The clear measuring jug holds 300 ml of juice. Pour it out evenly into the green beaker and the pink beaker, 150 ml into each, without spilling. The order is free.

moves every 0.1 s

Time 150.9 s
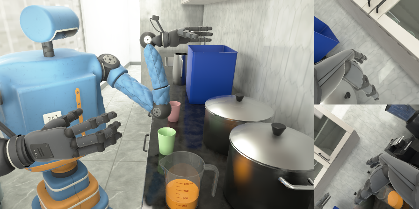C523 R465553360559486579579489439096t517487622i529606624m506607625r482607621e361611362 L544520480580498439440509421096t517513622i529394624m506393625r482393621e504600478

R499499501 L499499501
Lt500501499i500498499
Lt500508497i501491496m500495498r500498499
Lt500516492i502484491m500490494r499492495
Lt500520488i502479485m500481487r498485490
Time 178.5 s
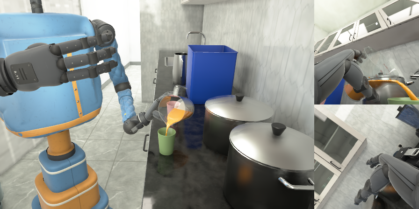C523 R465516360559486579579489439096t517487622i529606624m506607625r482607621e359568365 L520598471598503479490593466096t517517620i530388619m506391623r482393622e453597545

Li504516505m498511502r496508502
Li504516505m498511502r496508502
L499498501499500500500i504516505m498511501r496508502
L499499502496500501500i504516505m498511501r496508502
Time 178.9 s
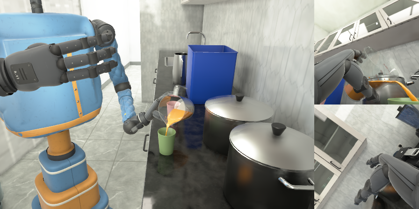C523 R465516360559486579579489439096t517487622i529606624m506607625r482607621e359568365 L520598471598503479489593464096t517517620i530388619m506391623r482393622e453597545

L499497504493500503500i504516505m498511501r496508502
L497489507490499505500i504516505m498510502r496508502
L494480511489499506500i504516505m498510502r496508502
L491469515490499505500i504516505m498510502r496508502
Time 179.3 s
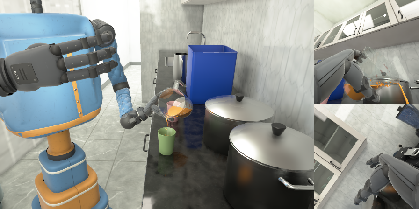C523 R465516359559486579579489439096t517487622i529606624m506607625r482607621e359568365 L518592475597508479482585451096t517517620i530388619m506391623r482393622e450597547

L490463519492498504500i504516505m498511502r496508502
L490466526494496503500i504516505m498511502r496508502
L492473533495495502500i504516505m498511502r496508502
L495480538496494501500i504516505m498511501r496508502
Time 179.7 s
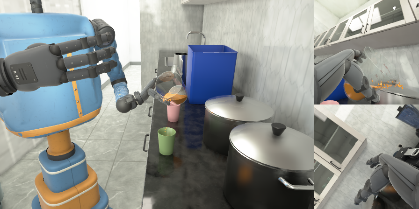C523 R465516359559486579579489439096t517487622i529606624m506607625r482607621e359568365 L515579488598512484481579442096t517517620i530388619m506391623r482393622e446593556

L497486542497494500500i504516505m498511501r496508502
L498491543498494500500i504516505m498511502r496508502e496482528
L499495543499493500500i505516505m498510502r496508502e496481526
L500497543499493499500i505516505m498510502r496508502e489482523
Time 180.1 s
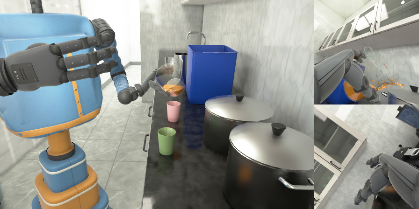C523 R465516360559486579579489439096t517487622i529606624m506607625r482607621e359569365 L515576507599513493486577438096t517517620i530388619m506391623r482393622e444585568

L500499543499493499500i505516505m498511502r496508502e477484519
L500502544500493500500i505516505m498511502r496508502e478484517
L501505543500493500500i505516505m498511502r496508502e486482517
L503508542500493499500i505516505m498511501r496508502
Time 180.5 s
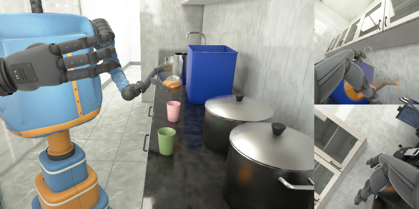C523 R465516360559486579579489439096t517487622i529606624m506607625r482607621e359568365 L516578526599513502492577436096t517517620i530388619m506391623r482393622e436577577

L504512541501493499500i505516505m498511501r496508502e482491507
L505517538502494500500i505516505m498511501r496508502e480497502
L505520534502494500500i505516505m498510502r496508502
L506523529502495499500i505516505m498510502r496508502
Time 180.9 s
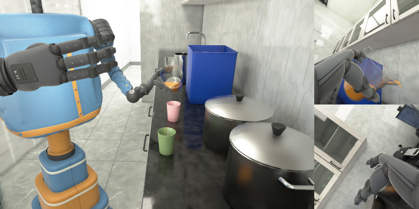C523 R465516360559486579579489439096t517487622i529606624m506607625r482607621e359569365 L519587543599512511498578438096t517517620i530388619m506391623r482393622e429573580

L507524523502496499500i505516505m498510502r496507502
L507522517503497500500i505517505m498511502r496508502
L506520513503498500500i505517505m498511502r496508502
L504517509502498500500i505516505m498511502r496508502
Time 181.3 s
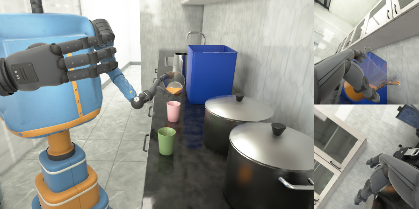C523 R465516360559486579579489439096t517487622i529606624m506607625r482607621e359568365 L522597550598510515501580441096t517517620i530388619m506391623r482393622e430576578

L503513507i505516505m498511501r496508502
L502510505501499500500i505516505m498511501r496508502
L501506503i505516505m498511501r496507502
L499502501i505516505m498510502r496507502
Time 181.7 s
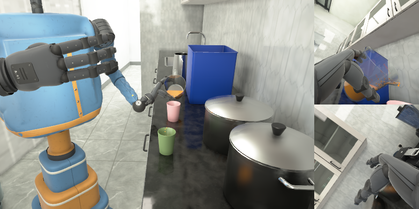C523 R465516360559486579579489439096t517487622i529606624m506607625r482607621e359569365 L524601552598510516501581441096t517517620i530388619m506391623r482393622e431578576

Li505516505m498510502r496508502
Li505516505m498510502r496508502
Li505517505m498511502r496508502
Li505517505m498511502r496507501
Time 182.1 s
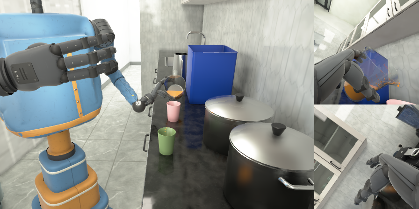C523 R465516360559486579579489439096t517487622i529606624m506607625r482607621e359569365 L524602552598510516501581441096t517517620i530388619m506391623r482393622e431578576

Li505517505m498511502r496507501
Li505516505m498511501r496507502
Lt499477504i505516505m498511501r496507502
Li505516505m498511502r496507502
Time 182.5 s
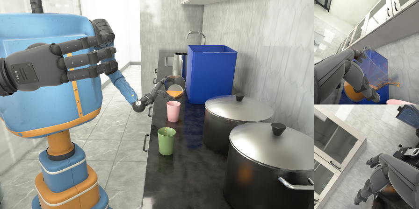C523 R465516360560486579579489439096t517487622i529606624m506607625r482607621e359569365 L524602552598510516501581441096t517517620i530388619m506391623r482393621e431578576

Li505516505m498510502r496508502
Li505516505m498510502r496508502
L499498499501500500500i505517505m498511502r496508502
L499498499502500500500i505517505m498511502r496507502
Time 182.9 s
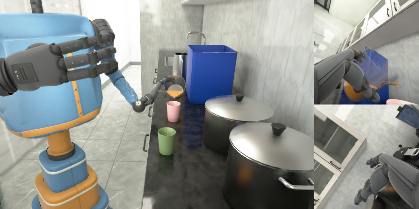C523 R465516360559486579579489439096t517487622i529606624m506607625r482607621e359569365 L524602552598510516501581442096t517517620i530388619m506391623r482393621e431578576

L498497498504500499500i505517505m498511502r496507502
L498497497505500499500i506516505m498511501r496507502
L499497497505500499500i506516505m498511501r496508502
L499496497506500499500i506516505m498511501r496508502e506499501
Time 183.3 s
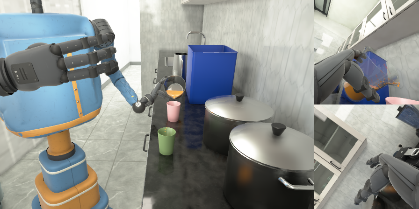C523 R465516360559486579579489439096t517487622i529606624m506607625r482607621e359569365 L523601550598508517502585448096t516517620i530388619m506391623r482393621e432579576

L498495497507500498500i506517505m498510502r496508502
L498495498507500498500i506517505m498510502r496507502
L499495499506500499500i506516505m498510502r496507502
L499495499506500499500i506516505m498511502r496508502
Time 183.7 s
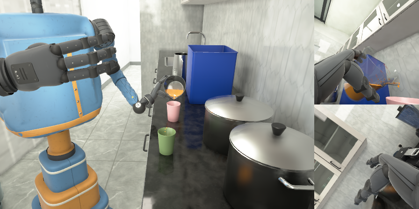C523 R465516360559486579579489439096t517487622i529606624m506607625r482607621e359568365 L523599549598504518504590457096t516517620i530388619m506391623r482393621e434578576

L499495499506500499500i506517505m498511502r496508502
L499495498505500499500i506517505m498511502r496508502
L498495499505500499500i506517505m498511501r496507502
L498495499505500499500i506517505m498511501r495507502
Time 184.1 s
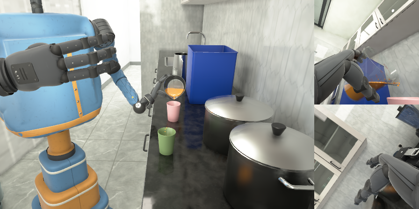C523 R465516360559486579579489439096t517487622i529606624m506607625r482607621e359568365 L523598549598502518505593464096t516517620i530389619m506391623r482393622e434577577

L499496499504500499500i506516505m498510501r495507502
L499496499504500499500i506516505m498510502r495508501
L498496499504500499500i506517505m498510502r495508501
L498496499504500500500i506517505m498510502r495507502
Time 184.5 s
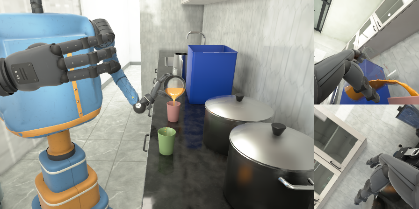C523 R465516360559486579579489439096t517487622i529606624m506607625r482607621e359568365 L523597548598500518506595470096t517517620i530388619m506391623r482393621e435577577

L499496499505500500500i506517505m498511502r495506502
L499495499505500499500i506517505m498511502r495506502
L498496499504500499500i506517505m498511502r495508502
L498496498504500499500i506517505m498511502r495508502
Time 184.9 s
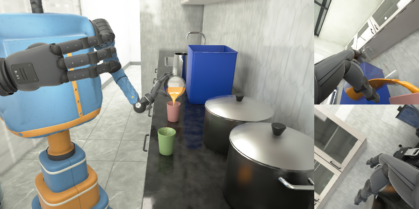C523 R465516360559486579579489439096t517487622i529606624m506607625r482607621e359568365 L523596547598498518507597476096t516517620i530388619m506391623r482393621e435576578

L499495498505500499500t500477504i506517505m498511501r495508502
L499495498505500499500i506517505m498511501r495507502
L498496498504500499500i506517505m498511501r495507502
L498496498504500499500i506517505m498510502r495507502
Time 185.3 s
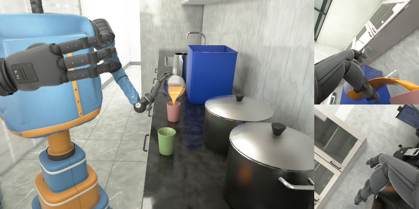C523 R465516360559486579579489439096t517487622i529606624m506607625r482607621e359568365 L523595546598495518508598483096t517517620i530388619m506391623r482393621e436575579

L499495497505500500500i506517505m498510502r495507502
L499496497504500500500i506517505m498510502r495507502
L498497498503501499500i506517505m498511502r495507502
L498497499i506517505m498511502r495508502
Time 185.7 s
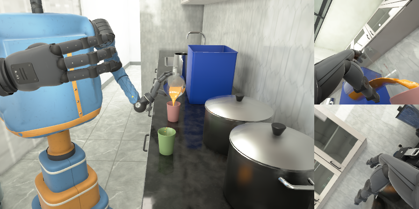C523 R465516360559486579579489439096t517487622i529606624m506607625r482607621e359568365 L523594545598494517508599489096t517517620i530388619m506391623r482393622e436574579

L499498500501500500500i506517505m498511502r495508501
Lt499477504i506517505m498511501r495507501
Li506517505m498511501r495507502
Li506517505m498511501r495506502
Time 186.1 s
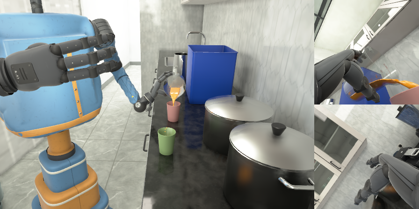C523 R465516360559486579579489439096t517487622i529606624m506607625r482607621e359568365 L523594545598494517508599489096t517517620i530388619m506391623r482393621e437574579

Li506517505m498510502r495507502
Li506517505m498510502r495508502
Li507517505m498510502r495508502
Li507517505m498511502r495507502
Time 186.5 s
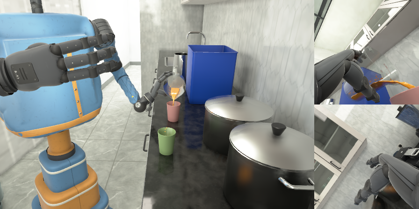C523 R465516360559486579579489439096t517487622i529606624m506607625r482607621e359568365 L523594545598494517508599489096t517517620i530388619m506391623r482393621e437574579

Li507517505m498511502r495507502
Li507517505m498511502r495507502
L499498501499500500500i507517505m498511502r495507502
L499498502495500500500i507517505m498511501r495507502
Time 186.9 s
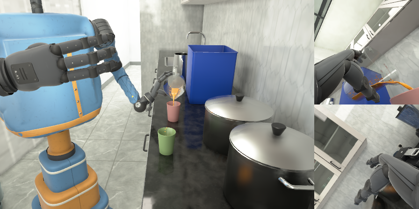C523 R465516360559486579579489439096t517487622i529606624m506607625r482607621e359568365 L523593545598494517508599488096t517517620i530388619m506391623r482393621e437574579

L499497503491500501500i507517505m498511501r495507502
L499493503488500501500i507517505m498511502r495508502
L499488502485500502500i507517505m498510502r495507502
L499482500484501502500i507517505m498510502r495507501
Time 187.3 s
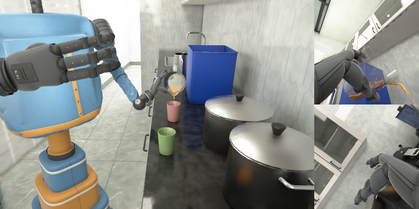C523 R465516360559486579579489439096t517487622i529606624m506607625r482607621e359568365 L523590546598501518505594468096t517517620i530388619m506391623r482393621e434574579

L499477497484501502500i507517505m498511502r495507501
L498473491483502502500i507517505m498511502r495507502e498496503
L498473482484503502500i507517505m498511502r495507502e501500500
L497478469487504502500i507517505m498511502r495507502e504510492
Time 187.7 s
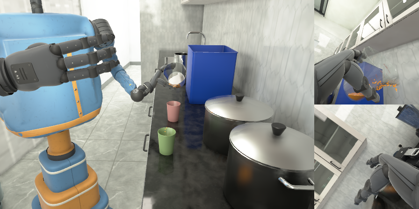C523 R465516360559486579579489439096t517487622i529606624m506607625r482607621e359569365 L523580540599509513500584445096t516517620i530388619m506391623r482393621e433573581

L496484460490505501500i507517505m498511501r495508502e508518485
L497489456494505500500i507517505m498511501r495508502
L497493455496505500500i507517505m498511502r495508502
L496497455498506500500i507517505m498511502r495507502
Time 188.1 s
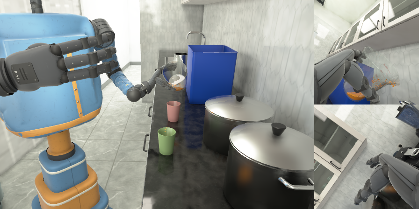C523 R465516360559486579579489439096t517487622i529606624m506607625r482607621e359569365 L521576520599511505494578437096t516517620i530388619m506391623r482393621e437582572

L496500455499506500500i507517505m498511502r495507502
L496502455499506500500i507517505m498511502r495508502
L497505456500506500500i507517505m498511502r495508502
L497509457501506500500i507517505m498511502r495508502e510516472
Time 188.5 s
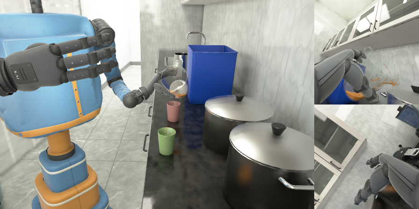C523 R465516359560486579579489439096t517487622i529606624m506607625r482607621e359568365 L520579499599512496489577438096t516517620i530388619m506391623r482393621e440592559

L496514459501506500500i507517505m498511502r495507502e509514472
L497518463501505499500i507517505m498511501r495507502
L497521468502504499500i507517505m498511501r495508502
L497522474502504499500i507517505m498511502r495508502
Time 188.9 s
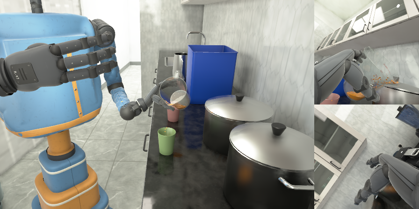C523 R465516359559486579579489439096t517487622i529606624m506607625r482607621e359568365 L519587483599510490486579440096t516517620i530388619m506391623r482393621e442598547

L498522479502503500500i507517505m498510502r495508502
L498521484502502500500i507517505m498510502r495507502
L498519488502502499500i507517505m498511502r495507502
L498517492502502499500i507517505m498511502r495507502
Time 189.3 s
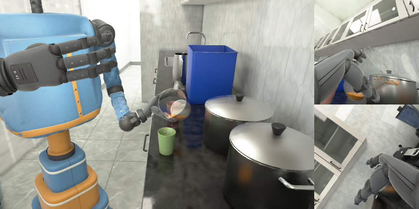C523 R465516359559486579579489439096t517487622i529606624m506607625r482607621e359568365 L518597476599509487485581443096t516517620i530388619m506391623r482393621e443600540

L499514495i507517505m498511502r495508502
L499509497501500500500i507517505m498511501r495508502
L499505498501500500500i507517505m498511501r495508502
L499502499i507517505m498511501r495507502
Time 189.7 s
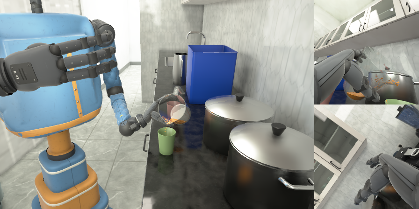C523 R465516359559486579579489439096t517487622i529606624m506607625r482607621e359568365 L518601474599509487485582444096t516517620i530388619m506391623r482393621e443601538

Li507517505m498510502r495507502
Li507517505m498510502r495507502
Li507517505m498510502r495508501
Li507517505m498511502r495508501
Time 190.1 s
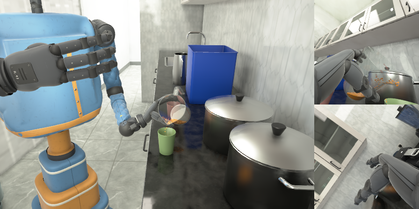C523 R465516359559486579579489439096t517487622i529606624m506607625r482607621e359568365 L518601474599509487485582444096t516517620i530388619m506391623r482393621e443601538

Li507517505m498511502r495507502
Li508517505m498511502r495506502
Li508517505m498511502r495506502
Li508517505m498511501r495508502
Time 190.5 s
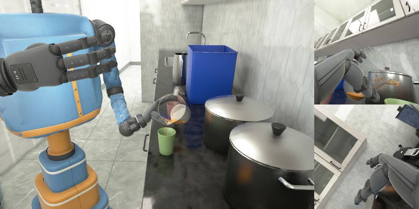C523 R465516359559486579579489439096t517487622i529606624m506607625r482607621e359568365 L518601474599510487485582444096t516517620i530388619m506391623r482393621e443601538

Li508517505m498511501r495508502
Li508517505m498511502r495508502
Li508517505m498510502r495507502
Li508517505m498510502r495507502
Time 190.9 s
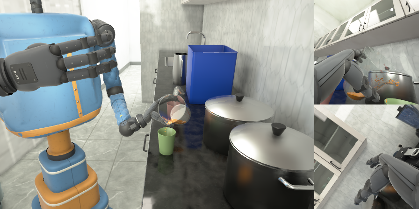C523 R465516359559486579579489439096t517487622i529606624m506607625r482607621e359568365 L518601474599510487485582444096t516517620i530388619m506391623r482393621e443601538

Li508517505m498511502r495507502
Li508517505m498511502r495508502
Li508517505m498511502r495508502
Li508517505m497511501r495507502
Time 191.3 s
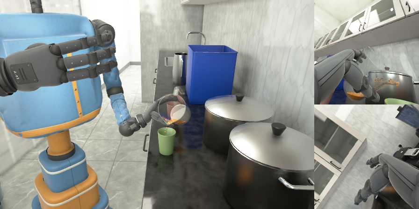C523 R465516359559486579579489439096t517487622i529606624m506607625r482607621e359568365 L518601474599510487485582444096t516517620i530388619m506391623r482393621e443601538

Li508517505m497511501r495507502
Li508517505m497511501r495507502
L499499500502500499500i508517505m497510502r495507502
L499498499504500498500i508517505m497510502r495507502
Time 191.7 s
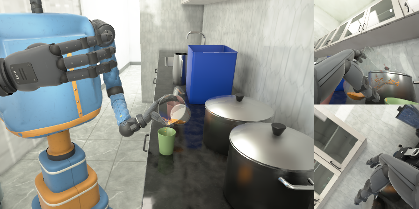C523 R465516359559486579579489439096t517487622i529606624m506607625r482607621e359568365 L518601474599509487486583446096t516517620i530388619m506391623r482393621e443601538

L499496498506500497500i508517505m497510502r495507502
L499495498509500496500i508517505m497511502r495508502
L498493497511500495500i508517505m497511502r495508502
L498492497512500495500i508517505m497511501r495507501
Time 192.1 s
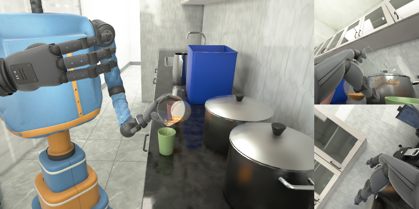C523 R465516359559486579579489439096t517487622i529606624m506607625r482607621e359568365 L518599472599504488491591459096t516517620i530388619m506391623r482393621e445601539

L498491497512500495500i508517505m497511501r495507501
L498491497512501494500i508517505m497511501r495507502
L498491497511501494500i508517505m497510502r494506502
L497492497510500495500i508517505m497510502r494507502
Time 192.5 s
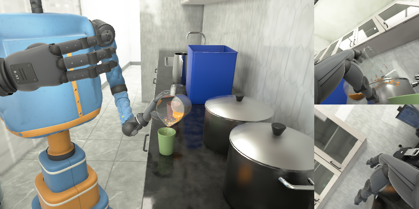C523 R465516360559486579579489439096t517487622i529606624m506607625r482607621e359568365 L517596470599498488499597476096t516517620i530388619m506391623r482393621e448599542

L497492496510500496500i508517505m497510502r495507502
L497493495509500496500i508518505m497511502r495508502
L496494495508500496500i508518505m497511502r495507502
L497495495507500496500i508517505m497511502r495507502
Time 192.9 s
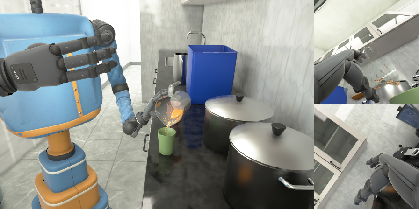C523 R465516359559486579579489439096t517487622i529606624m506607625r482607621e359568365 L516593468599494488505599489096t516517620i530389619m506391623r482393621e449598544

L497495496506500496500i508517505m497511501r495507502
L497495496506500497500i508517505m497511501r495507502
L497495496506500497500i508517506m497511502r494507502
L497495496506500497500i508517505m497510502r494507502
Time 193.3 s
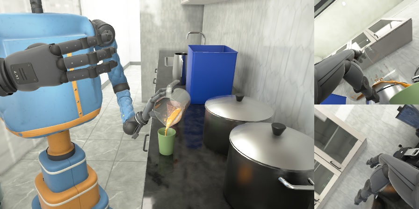C523 R465516359559486579579489439096t517487622i529606624m506607625r482607621e359568365 L515592466599490487510599498096t516517620i530388619m506391623r482393621e451598544

L497495496506500498500i508518505m497510502r494507502
L498496497505500498500i508518506m497511502r494507501
L498497498i508518505m497511501r494507501
L499498499501501499500i508518505m497511501r494507502
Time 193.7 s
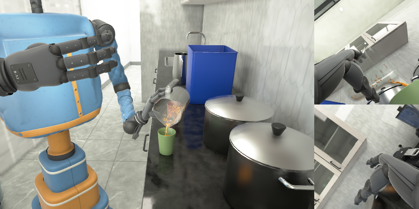C523 R465516360559486579579489439096t517487622i529606624m506607625r482607621e359568365 L514591464598488486512599504096t516517620i530388619m506391623r482393621e451597545

L499498500i508518505m497511501r494507502
Li508517505m497510502r494507502
Li508517505m497510502r494507502
Lt500477504i508517505m497510502r494507502
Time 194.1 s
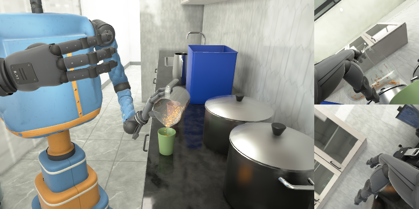C523 R465516359559486579579489439096t517487622i529606624m506607625r482607621e359568365 L514590464598488486513599505096t516517620i530388619m506391623r482393621e452597545

Li508518505m497511502r494507502
Li508518506m497511502r494507502
Li508518506m497511502r494507502
Li508518506m497511502r494507502
